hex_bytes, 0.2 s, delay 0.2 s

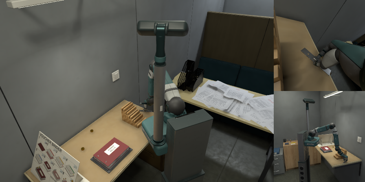R 29 1166 1469, -20 98 0, -3 -1 100, 2, tips 16 34 124, 16 60 125, 7 44 66. Base. Camera 1188, -2 54 84, 100 4 0

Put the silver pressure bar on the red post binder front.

7857458017A65DE527FFF800800800800800800800800800800800800
